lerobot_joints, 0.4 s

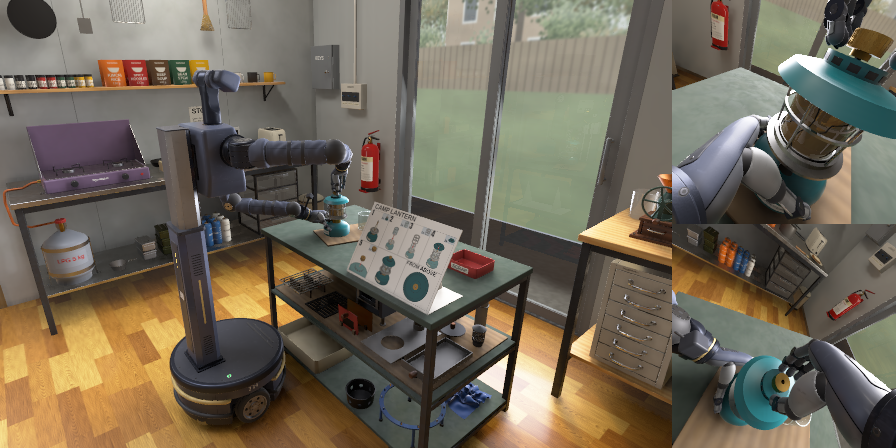R joints 92 44 -104 92 106 -43 -25, 569 -131 959, 0 -1 -100, 43 90 -1, 37, tips 15 21 125, 21 73 125, 4 72 125, -13 73 122, -28 75 109. L joints 18 -2 -51 77 -36 -43 124, 562 -122 787, 44 -70 -57, -85 -53 0, 96, tips 16 19 120, 21 -112 121, 4 -114 122, -12 -111 119, -28 -103 103. Torso joints 718. Base. Camera -607 -1649 1503, 57 74 -35, 79 -61 -1
{"right_j1.pos": 92.3, "right_j2.pos": 44.1, "right_j3.pos": -104.5, "right_j4.pos": 92.1, "right_j5.pos": 106.1, "right_j6.pos": -42.8, "right_j7.pos": -24.9, "right_grip.pos": 38, "right_thumb_x.pos": 14.9, "right_thumb_y.pos": 20.8, "right_thumb_z.pos": 124.6, "right_index_x.pos": 20.7, "right_index_y.pos": 72.6, "right_index_z.pos": 125.5, "right_middle_x.pos": 3.8, "right_middle_y.pos": 72.3, "right_middle_z.pos": 125.1, "right_ring_x.pos": -12.5, "right_ring_y.pos": 72.9, "right_ring_z.pos": 121.9, "right_little_x.pos": -28.0, "right_little_y.pos": 74.6, "right_little_z.pos": 109.2, "left_j1.pos": 17.7, "left_j2.pos": -1.8, "left_j3.pos": -51.1, "left_j4.pos": 76.8, "left_j5.pos": -35.7, "left_j6.pos": -42.6, "left_j7.pos": 124.4, "left_grip.pos": 100, "left_thumb_x.pos": 16.1, "left_thumb_y.pos": 18.9, "left_thumb_z.pos": 119.8, "left_index_x.pos": 21.2, "left_index_y.pos": -112.1, "left_index_z.pos": 120.6, "left_middle_x.pos": 4.1, "left_middle_y.pos": -114.0, "left_middle_z.pos": 122.2, "left_ring_x.pos": -12.4, "left_ring_y.pos": -110.8, "left_ring_z.pos": 119.4, "left_little_x.pos": -28.2, "left_little_y.pos": -103.0, "left_little_z.pos": 103.0, "t1.pos": 718.0, "forward.pos": 0.0, "left.pos": 0.0, "turn_left.pos": 0.0}

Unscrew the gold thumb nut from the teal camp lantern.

{"right_j1.pos": 101.9, "right_j2.pos": 43.3, "right_j3.pos": -117.0, "right_j4.pos": 103.2, "right_j5.pos": 73.9, "right_j6.pos": -37.0, "right_j7.pos": 33.6, "right_grip.pos": 38, "right_thumb_x.pos": 14.8, "right_thumb_y.pos": 21.0, "right_thumb_z.pos": 124.6, "right_index_x.pos": 20.7, "right_index_y.pos": 72.5, "right_index_z.pos": 125.5, "right_middle_x.pos": 3.8, "right_middle_y.pos": 71.6, "right_middle_z.pos": 124.9, "right_ring_x.pos": -12.5, "right_ring_y.pos": 72.5, "right_ring_z.pos": 121.8, "right_little_x.pos": -28.0, "right_little_y.pos": 74.8, "right_little_z.pos": 109.2, "left_j1.pos": 17.8, "left_j2.pos": -2.0, "left_j3.pos": -51.2, "left_j4.pos": 76.6, "left_j5.pos": -35.8, "left_j6.pos": -42.7, "left_j7.pos": 124.4, "left_grip.pos": 100, "left_thumb_x.pos": 12.0, "left_thumb_y.pos": 11.6, "left_thumb_z.pos": 121.3, "left_index_x.pos": 20.5, "left_index_y.pos": -109.2, "left_index_z.pos": 121.7, "left_middle_x.pos": 4.6, "left_middle_y.pos": -106.7, "left_middle_z.pos": 123.9, "left_ring_x.pos": -11.7, "left_ring_y.pos": -105.7, "left_ring_z.pos": 121.0, "left_little_x.pos": -28.5, "left_little_y.pos": -104.1, "left_little_z.pos": 101.9, "t1.pos": 716.4, "forward.pos": 0.0, "left.pos": 0.0, "turn_left.pos": 0.0}
